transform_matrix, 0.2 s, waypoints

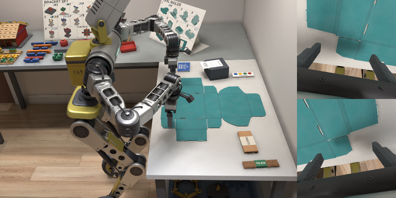R 363 -191 85, -5 15 -99, -11 -98 -15, 110. L 366 154 85, 0 -7 -100, -1 -100 7, 110. Base. Camera 422 -1373 1017, -11 81 -58, 99 8 -8
right matrix: 0.993 -0.109 -0.046 0.363 -0.101 -0.983 0.154 -0.191 -0.062 -0.148 -0.987 0.085; gripper: 0.110
left matrix: 1.000 -0.008 0.001 0.366 -0.008 -0.998 -0.066 0.154 0.001 0.066 -0.998 0.085; gripper: 0.110
base: 0.000 0.000 0.000

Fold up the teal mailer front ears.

right matrix: 0.998 -0.054 -0.021 0.363 -0.051 -0.993 0.107 -0.175 -0.027 -0.105 -0.994 0.085
left matrix: 1.000 -0.008 0.000 0.366 -0.008 -0.998 -0.067 0.154 0.001 0.067 -0.998 0.085
